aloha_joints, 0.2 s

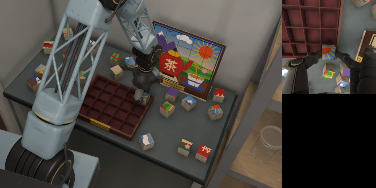R joints 13 35 -5 121 8 22 -14, 595 -158 75, 4 -1 -100, 98 -17 4, 40, tips 0 -34 176, 30 115 165, 0 30 178, -30 115 165. Torso joints 573. Base. Camera -281 -322 1242, 60 12 -79, 27 -96 6
[0.221, 0.614, -0.081, 2.116, 0.139, 0.375, -0.240, 0.27, 0.000, -0.034, 0.176, 0.030, 0.115, 0.165, 0.000, 0.030, 0.178, -0.030, 0.115, 0.165, 0.573, 0.000, 0.000, 0.000]

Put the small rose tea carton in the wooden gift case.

[0.222, 0.617, -0.080, 2.116, 0.139, 0.373, -0.240, 0.27, 0.000, -0.035, 0.176, 0.030, 0.116, 0.165, 0.000, 0.031, 0.178, -0.030, 0.116, 0.165, 0.573, 0.000, 0.000, 0.000]
